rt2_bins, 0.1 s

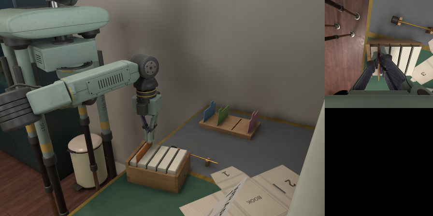R 525 98 119, 0 0 -100, 89 45 0, 2. Base. Camera 1149 -351 568, -70 58 -41, 65 76 -5

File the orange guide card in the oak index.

0 128 128 123 128 128 128 255 128 128 128
